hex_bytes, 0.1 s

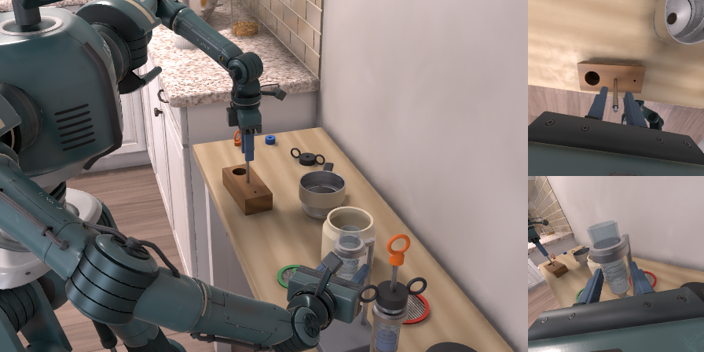R 140 683 860, 48 14 87, 88 0 -48, 46. L -40 716 1337, 1 100 0, 22 0 -98, 30. Base. Camera 847, 0 51 86, 100 0 0

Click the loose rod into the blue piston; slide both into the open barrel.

800800800800800800945800800800800800800FFF800800800
